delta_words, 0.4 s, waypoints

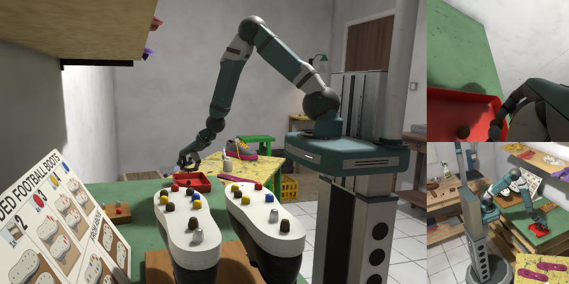R -98 360 1204, 0 100 0, -89 0 45, 4, tips 18 33 107, 18 60 109, 7 45 63. Base. Camera 409, 0 19 98, 100 -1 0

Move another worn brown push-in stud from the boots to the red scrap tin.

R right 7 down 37 near 5 tipaway 0 close 4t500511494i503486491m500500500 B500500500
